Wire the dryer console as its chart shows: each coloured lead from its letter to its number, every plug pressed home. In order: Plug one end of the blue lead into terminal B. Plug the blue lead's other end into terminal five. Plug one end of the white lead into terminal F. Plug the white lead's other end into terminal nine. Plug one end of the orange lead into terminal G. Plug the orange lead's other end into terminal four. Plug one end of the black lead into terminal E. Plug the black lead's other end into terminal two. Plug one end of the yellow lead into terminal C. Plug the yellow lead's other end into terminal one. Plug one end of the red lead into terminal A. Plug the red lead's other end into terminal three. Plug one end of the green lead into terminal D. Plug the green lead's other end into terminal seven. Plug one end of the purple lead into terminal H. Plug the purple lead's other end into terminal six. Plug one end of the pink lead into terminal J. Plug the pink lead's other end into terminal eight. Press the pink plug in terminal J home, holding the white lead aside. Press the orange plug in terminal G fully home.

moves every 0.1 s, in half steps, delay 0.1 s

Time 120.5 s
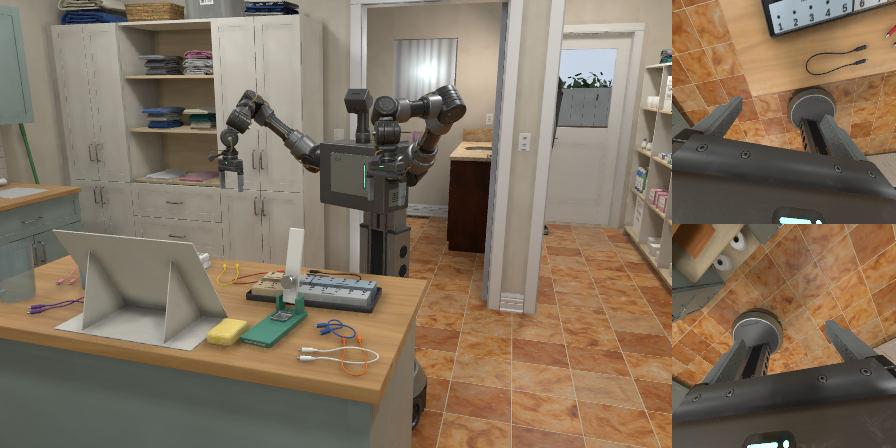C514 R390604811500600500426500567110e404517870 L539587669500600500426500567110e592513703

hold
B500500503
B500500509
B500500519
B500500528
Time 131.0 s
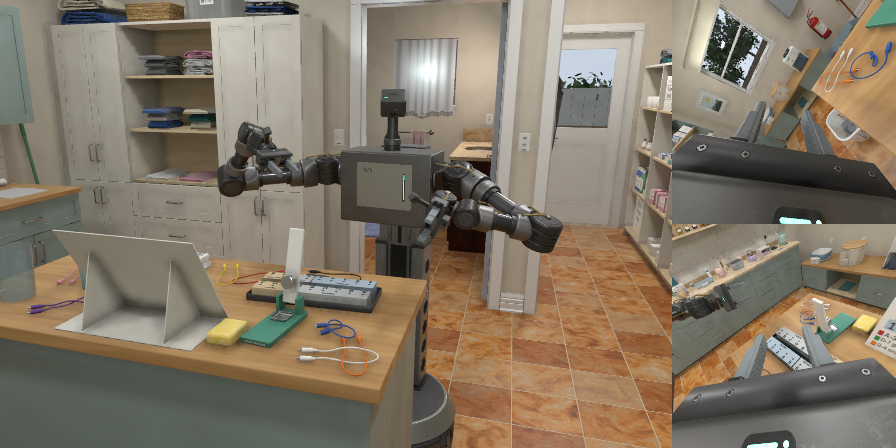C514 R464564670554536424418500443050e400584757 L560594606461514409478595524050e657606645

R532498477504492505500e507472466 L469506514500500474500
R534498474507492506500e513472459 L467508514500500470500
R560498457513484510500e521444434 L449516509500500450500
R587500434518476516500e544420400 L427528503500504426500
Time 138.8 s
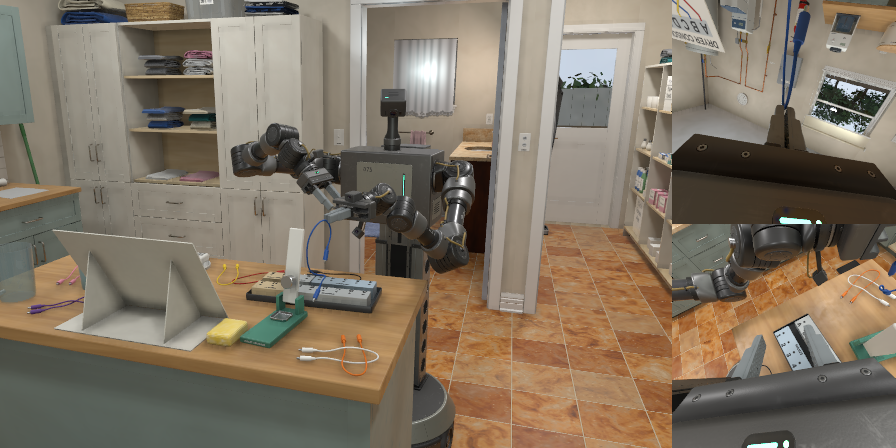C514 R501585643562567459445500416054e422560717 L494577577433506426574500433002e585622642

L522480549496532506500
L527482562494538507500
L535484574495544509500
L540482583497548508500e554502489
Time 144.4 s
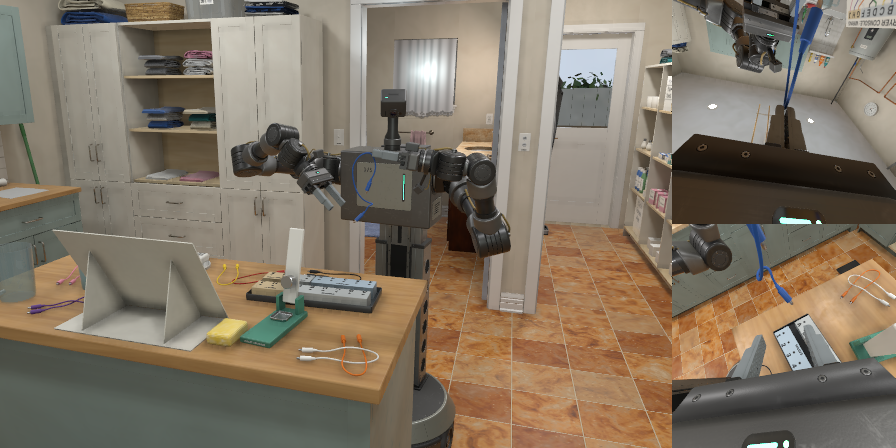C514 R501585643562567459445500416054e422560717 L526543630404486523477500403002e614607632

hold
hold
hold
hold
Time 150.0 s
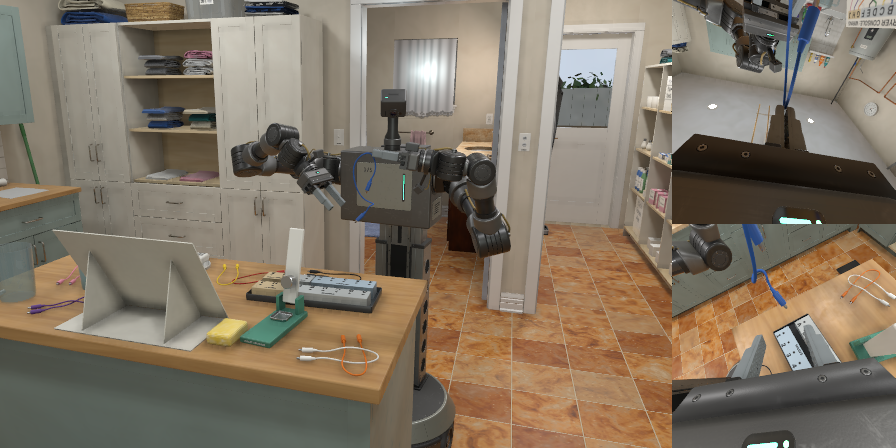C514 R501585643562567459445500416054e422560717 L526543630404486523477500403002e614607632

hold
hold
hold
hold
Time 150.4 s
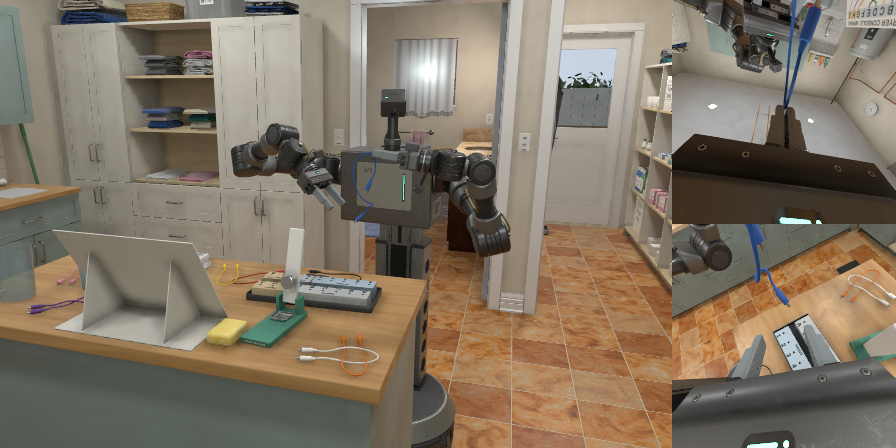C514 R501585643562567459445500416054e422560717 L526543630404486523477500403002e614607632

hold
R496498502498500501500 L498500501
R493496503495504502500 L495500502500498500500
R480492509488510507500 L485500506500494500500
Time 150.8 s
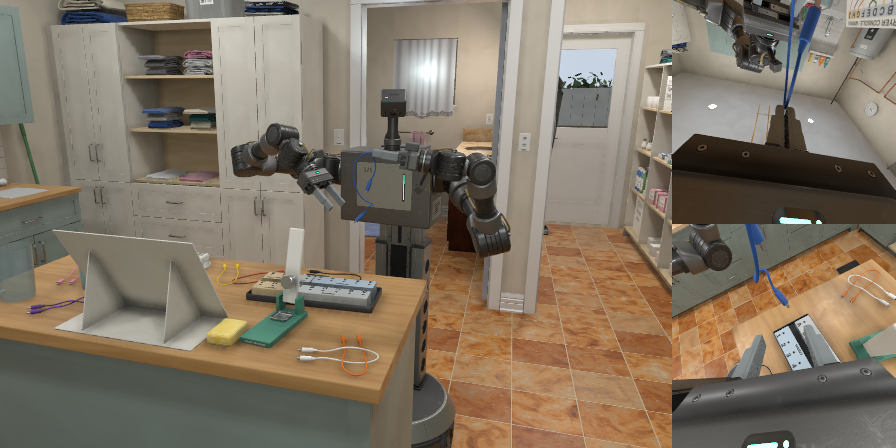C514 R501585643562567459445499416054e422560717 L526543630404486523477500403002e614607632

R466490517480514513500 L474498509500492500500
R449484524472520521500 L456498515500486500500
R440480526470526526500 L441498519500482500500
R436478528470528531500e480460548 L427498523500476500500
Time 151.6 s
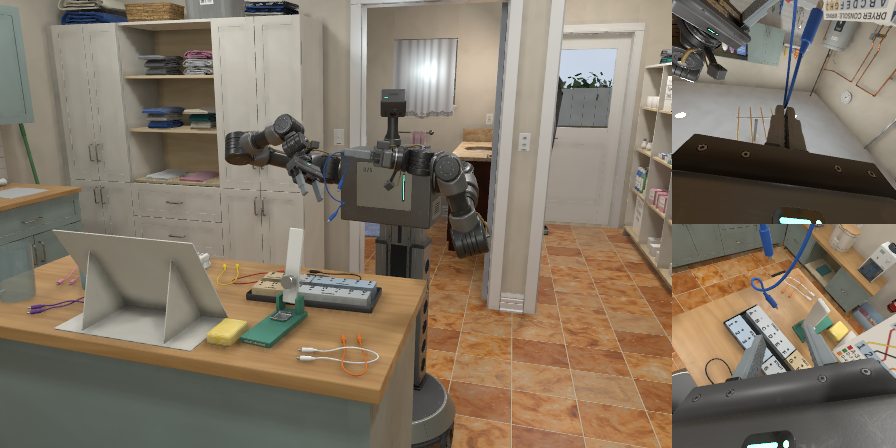C514 R481579651523561424432455442054e414550733 L504543636401486499501500400002e597608633

R484496507498508510500e507468512 L434500520500478500500
L452500514500482500500
L469500509500488500500
R502500499501500502500 L483500505500494500500
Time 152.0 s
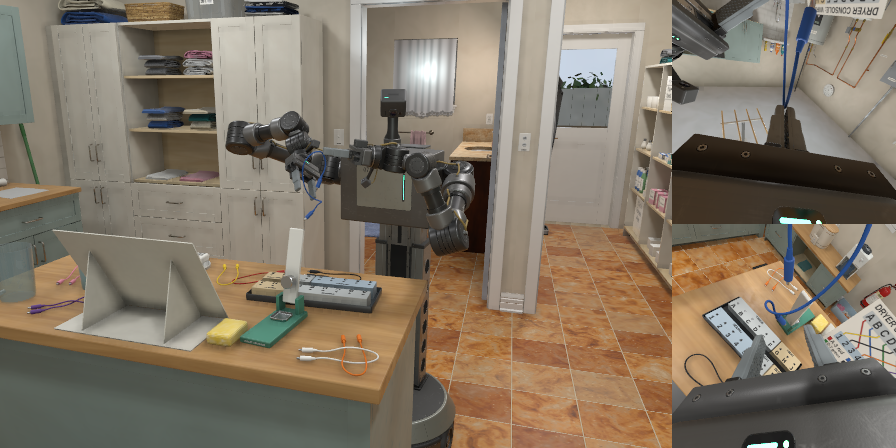C514 R477577653513560421433446449054e415542736 L490543640402486483518500402002e583607636

L492500501
hold
hold
hold
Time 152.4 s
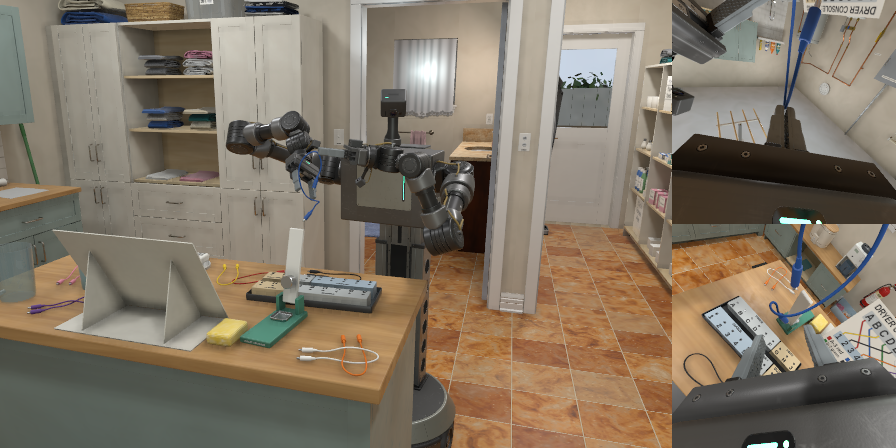C514 R477577653512560421433446449054e415542735 L487543640403486480520500402002e580607637

hold
hold
hold
hold
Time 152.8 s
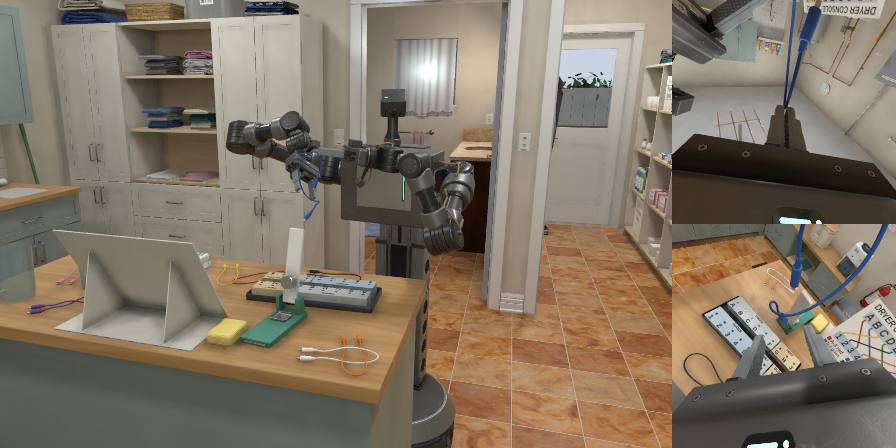C514 R477577653512560421433446449054e415542735 L487543640403486480520500402002e580607637

hold
hold
hold
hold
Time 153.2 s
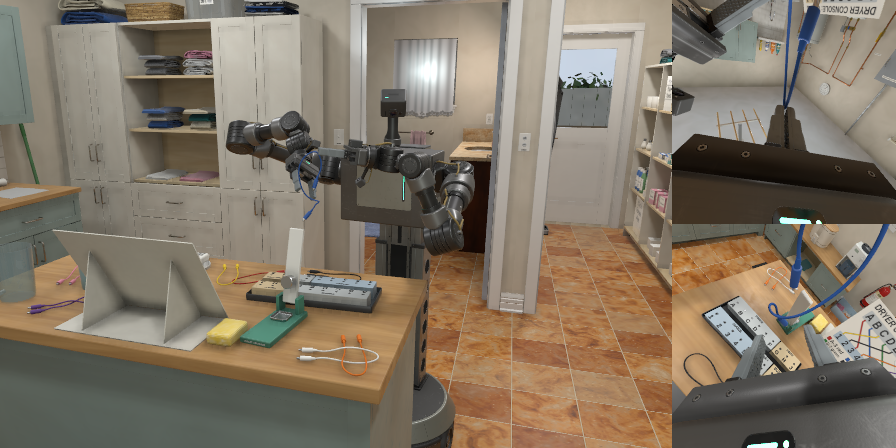C514 R477577653512560421433446449054e415542735 L487543640403486480520500402002e580607637

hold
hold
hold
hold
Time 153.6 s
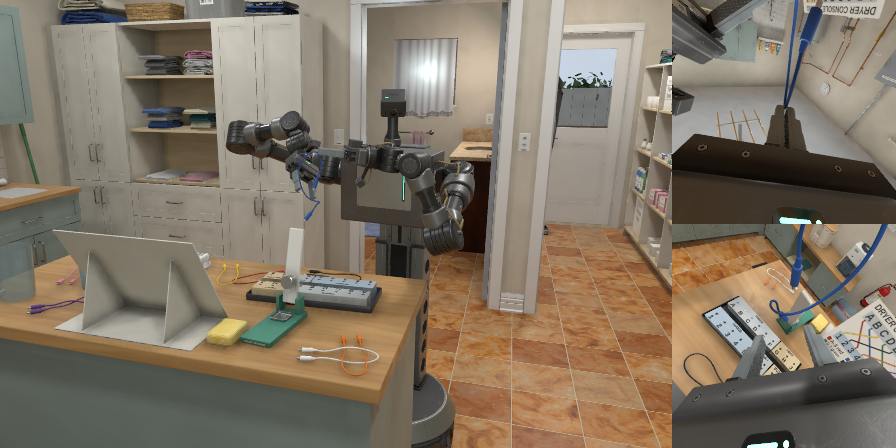C514 R477577653512560421433446449054e415542735 L487543640403486480520500402002e580607637

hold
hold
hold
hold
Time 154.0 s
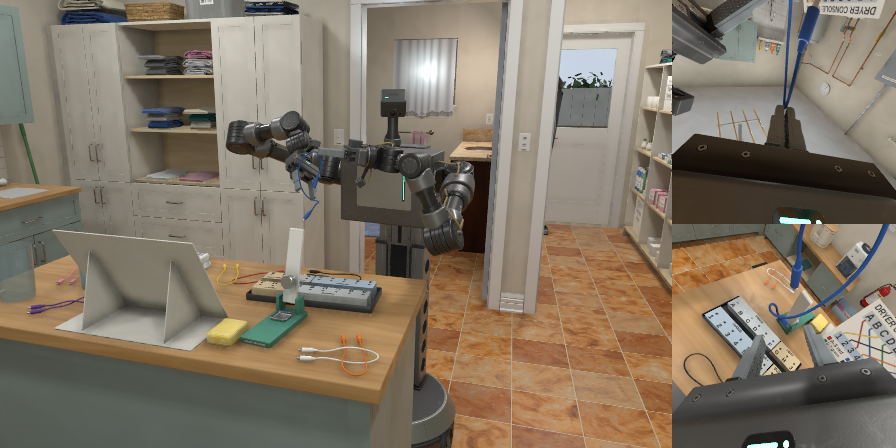C514 R477577653512560421433446449054e415542735 L487543640403486480520500402002e580607637

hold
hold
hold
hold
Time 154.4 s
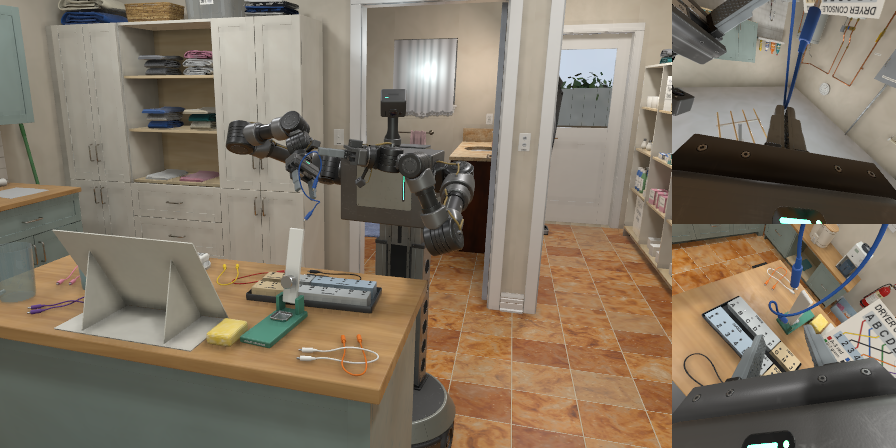C514 R477577653512560421433446449054e415542735 L487543640403486480520500402002e580607637

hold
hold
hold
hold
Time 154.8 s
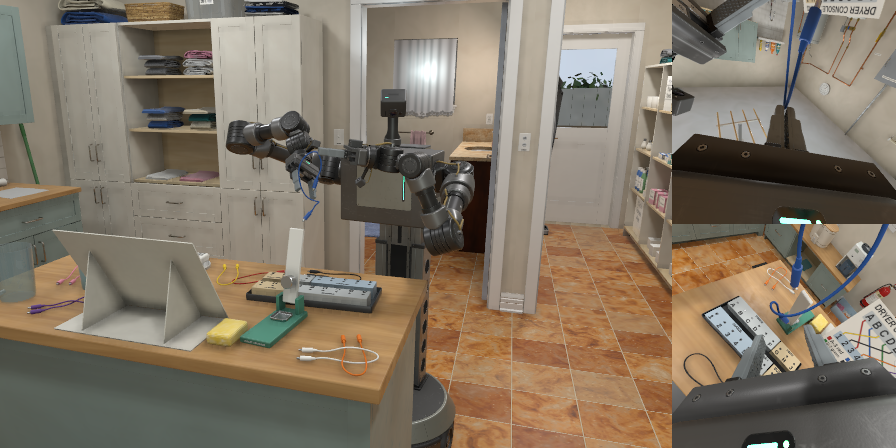C514 R477577653512560421433446449054e415542735 L487543640403486480520500402002e580607637

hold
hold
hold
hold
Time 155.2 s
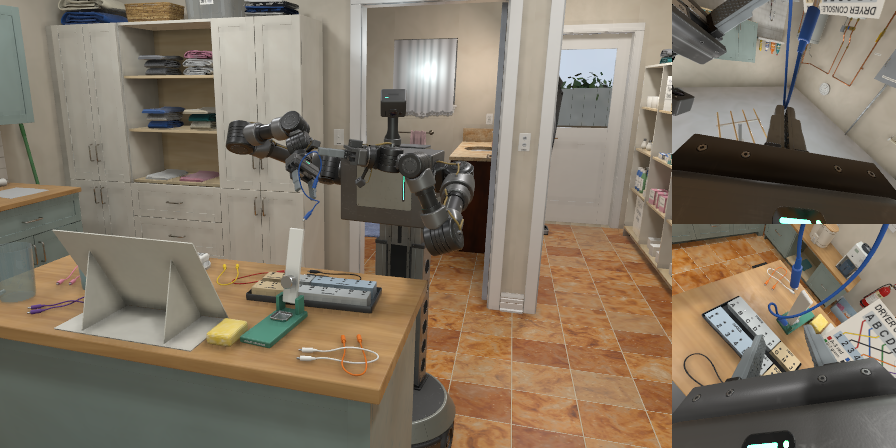C514 R477577653512560421433446449054e415542735 L487543640403486480520500402002e580607637

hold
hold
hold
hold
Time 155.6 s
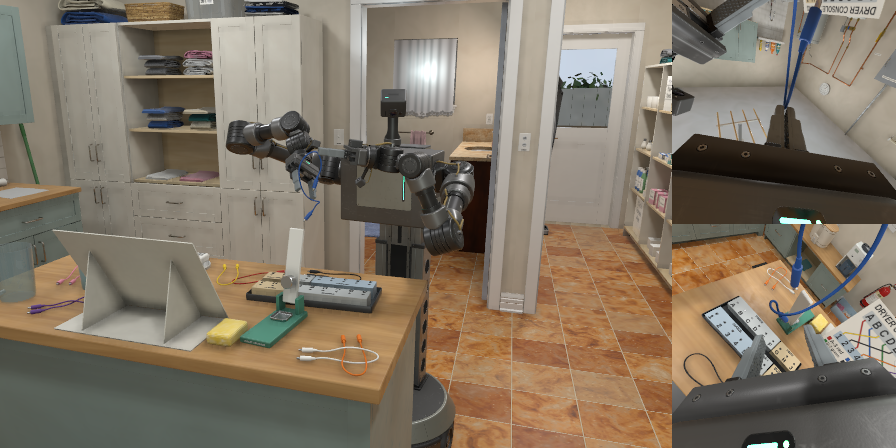C514 R477577653512560421433446449054e415542735 L487543640403486480520500402002e580607637

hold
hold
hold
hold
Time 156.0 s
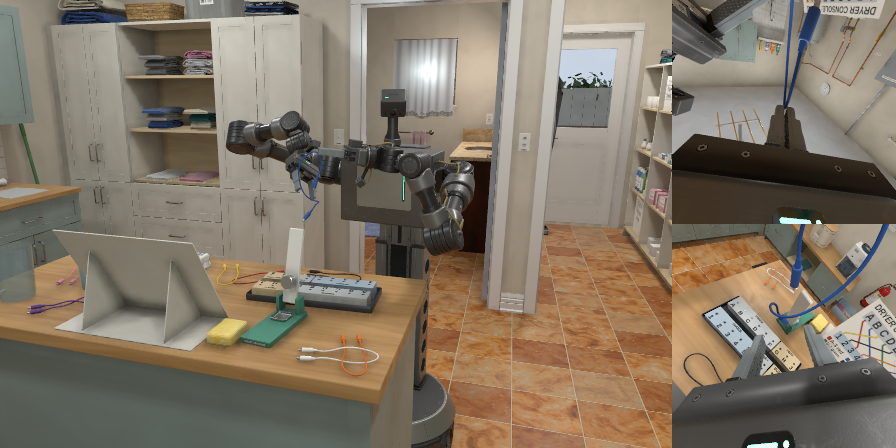C514 R477577653512560421433446449054e415542735 L487543640403486480520500402002e580607637

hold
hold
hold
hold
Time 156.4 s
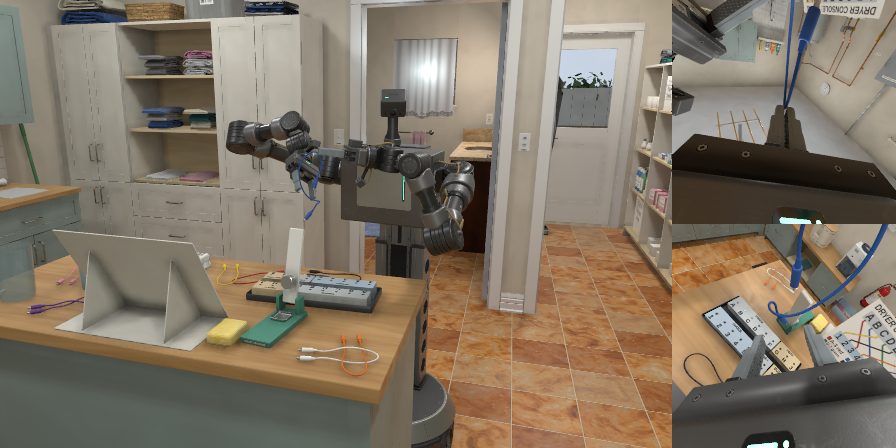C514 R477577653512560421433446449054e415542735 L487543640403486480520500402002e580607637

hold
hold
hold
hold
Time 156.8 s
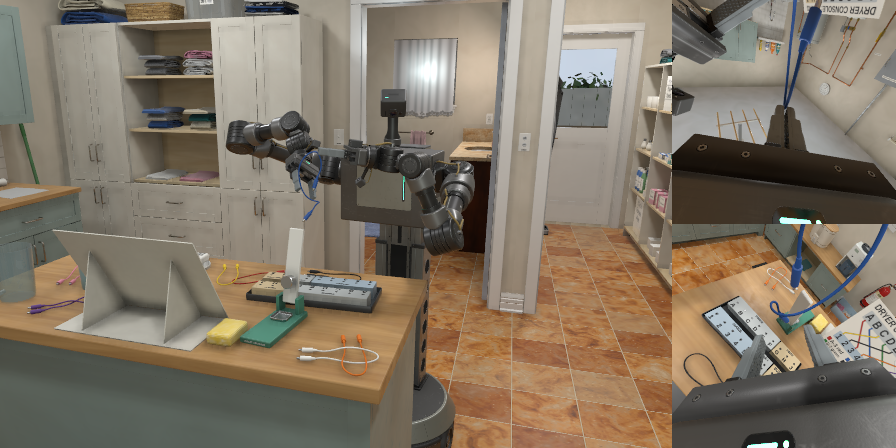C514 R477577653512560421433446449054e415542735 L487543640403486480520500402002e580607637

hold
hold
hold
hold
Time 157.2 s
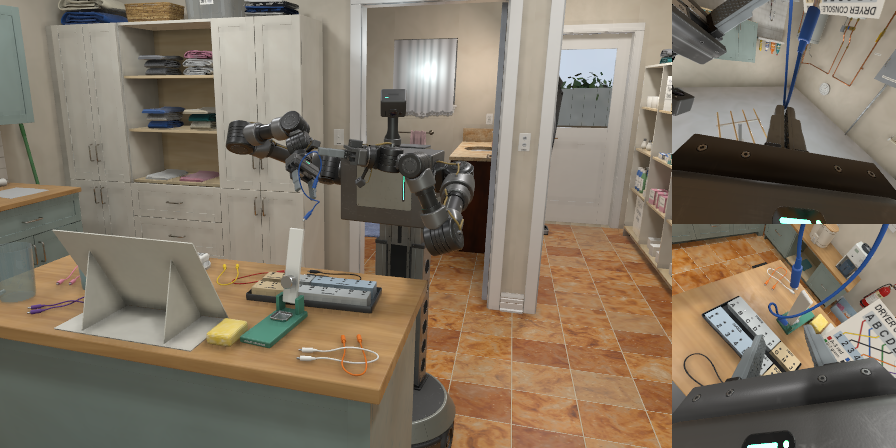C514 R477577653512560421433446449054e415542735 L487543640403486480520500402002e580607637

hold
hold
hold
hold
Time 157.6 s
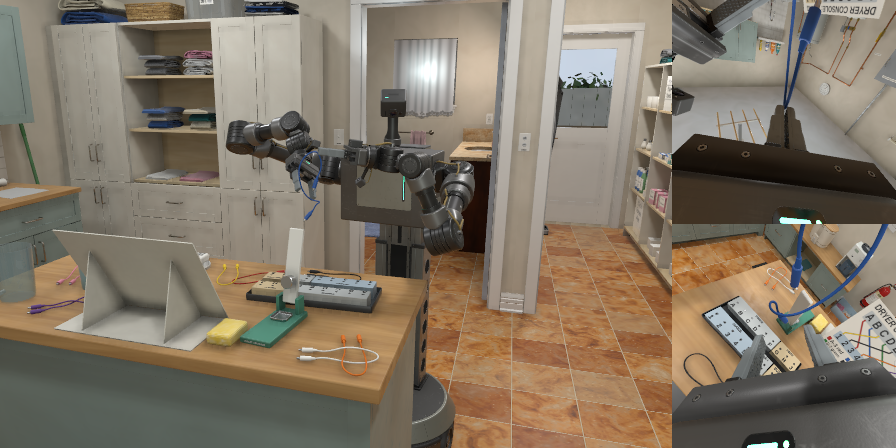C514 R477577653512560421433446449054e415542735 L487543640403486480520500402002e580607637

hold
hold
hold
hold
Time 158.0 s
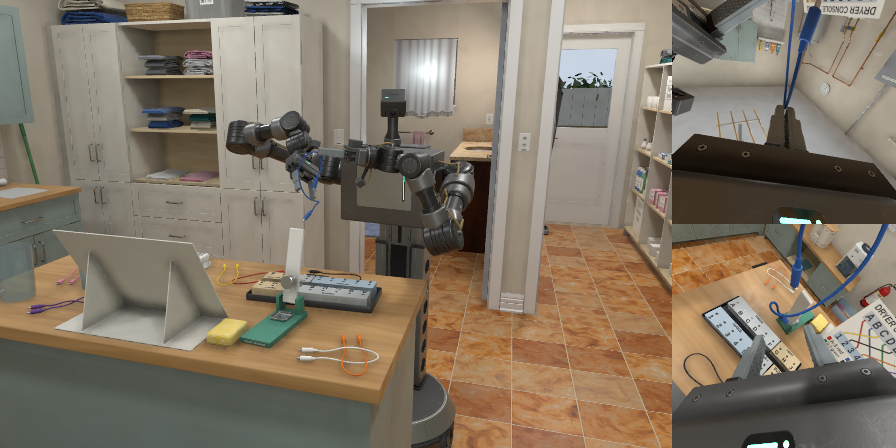C514 R477577653512560421433446449054e415542735 L487543640403486480520500402002e580607637

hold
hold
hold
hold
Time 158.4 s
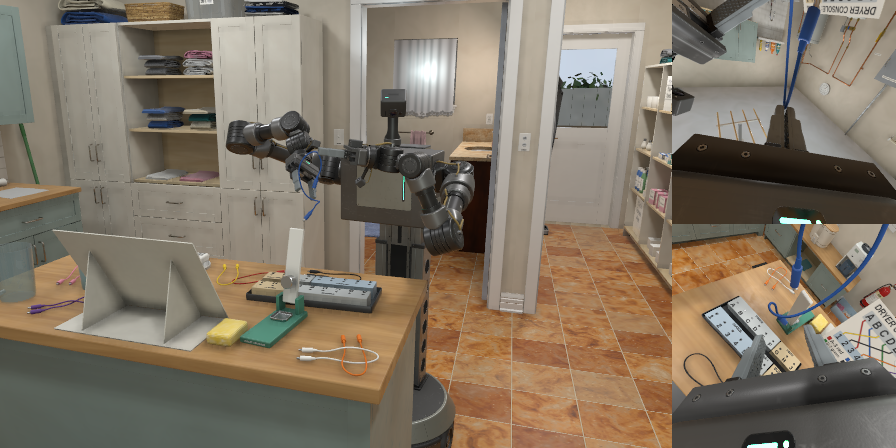C514 R477577653512560421433446449054e415542735 L487543640403486480520500402002e580607637

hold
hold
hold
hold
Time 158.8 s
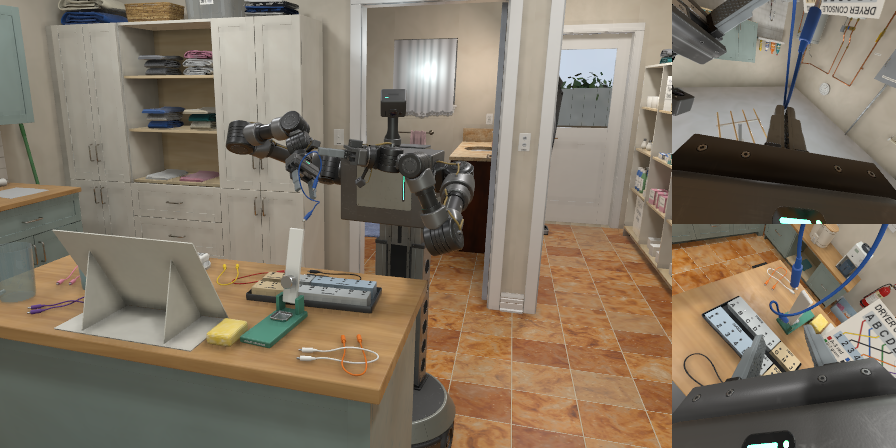C514 R477577653512560421433446449054e415542735 L487543640403486480520500402002e580607637

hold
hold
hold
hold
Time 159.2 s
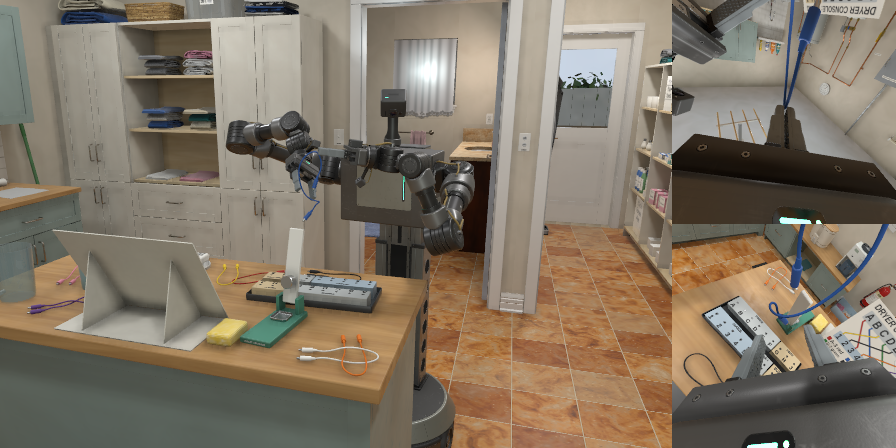C514 R477577653512560421433446449054e415542735 L487543640403486480520500402002e580607637

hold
R502504495496504500500
R504510489490508502500e509488492
R510524478482516508500e531470471
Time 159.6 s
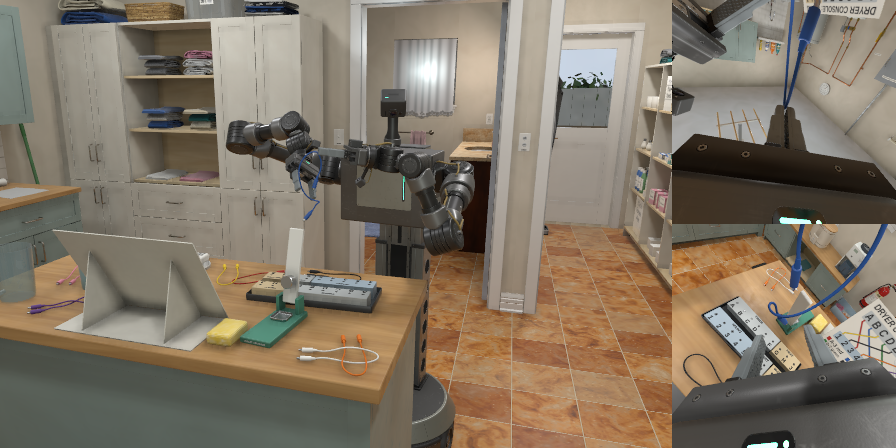C514 R477578653511559420433445450054e415542735 L487543641403486480520500402002e580607637

R514532468474524511500e561452445
R517538458471526515500e591442423
R513538455473526514500e612440416
R505532456482518510500e588466436
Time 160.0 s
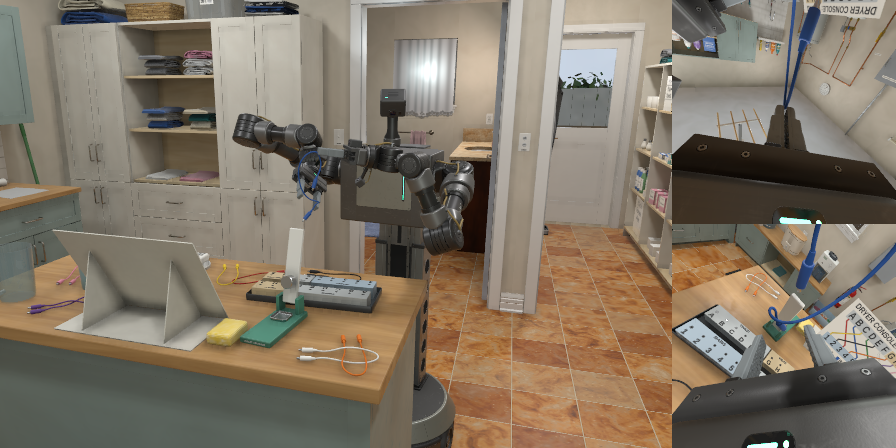C514 R479584646495546411431434470054e427534725 L487543641403486480520500402002e580607637

R499526457490510507500e547496458
R491518469
R492512482
hold
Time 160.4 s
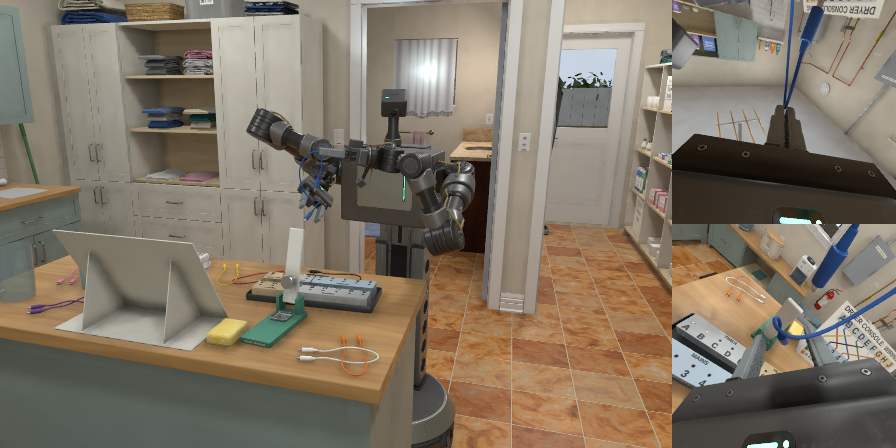C514 R479590638485537408432428482054e439531715 L487543640403486480520500402002e580607637

hold
hold
hold
hold
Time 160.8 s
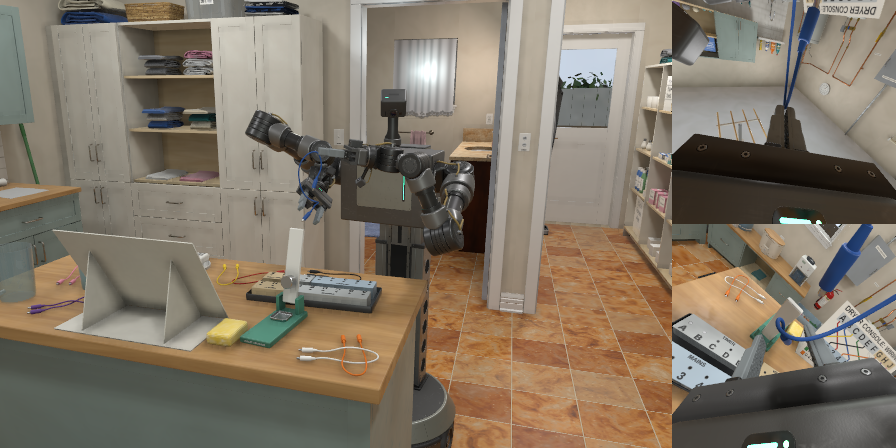C514 R479590637485537408432428482054e438532715 L487543640403486480520500402002e580607637

hold
hold
hold
hold
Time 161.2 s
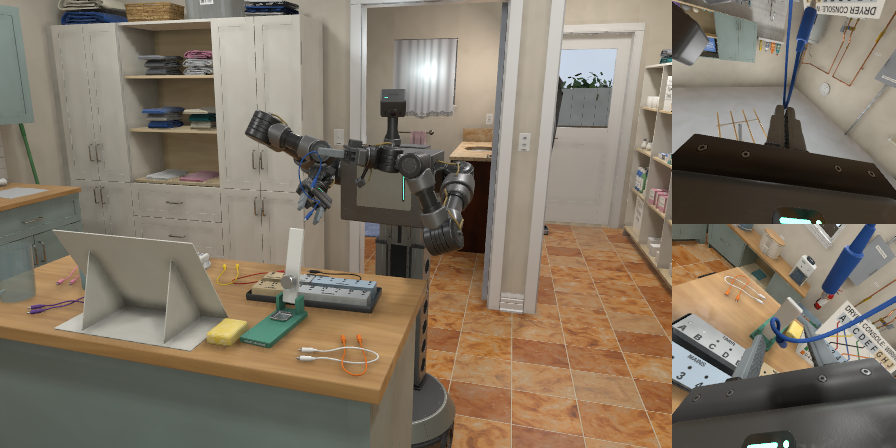C514 R479590637485537408432429482054e438532715 L487543640403486480520500402002e580607637

hold
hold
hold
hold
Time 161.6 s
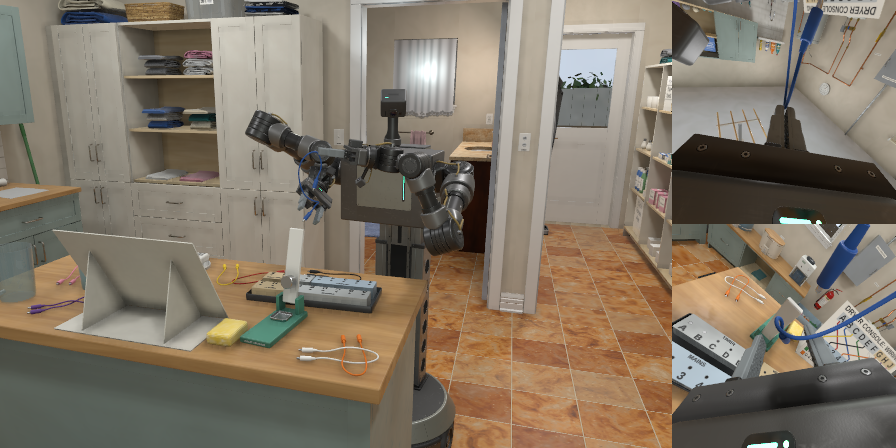C514 R479590637485537408432429482054e438532715 L487543640403486480520500402002e580607637

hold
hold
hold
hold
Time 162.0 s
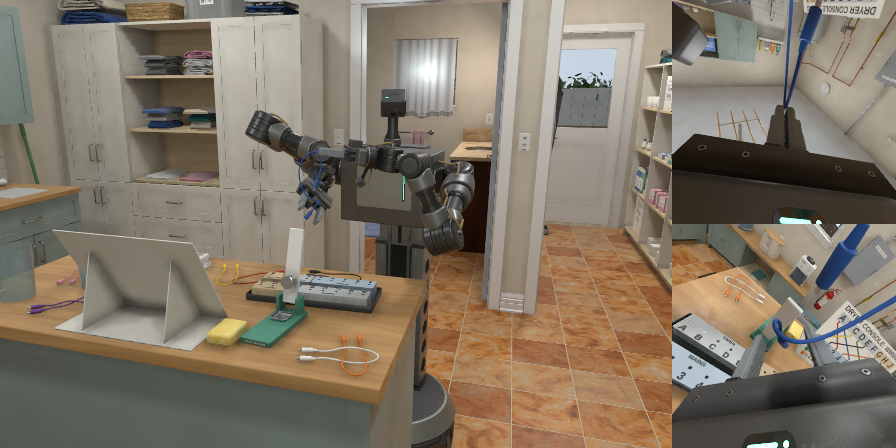C514 R479590637485537408432429482054e438532715 L487543640403486480520500402002e580607637

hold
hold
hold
R500500500500500500460
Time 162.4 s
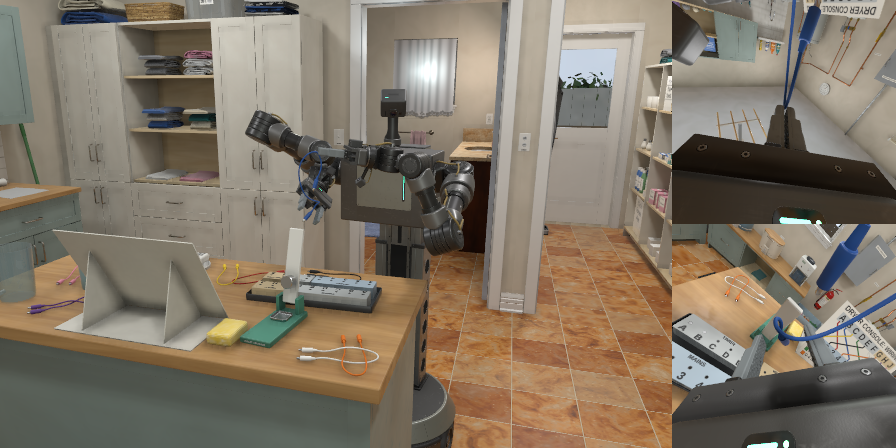C514 R479590637485537408432429482054e438532715 L487543640403486480520500402002e580607637

R500500500500500500460
R500500500500500500460
R501500502500500500464
hold
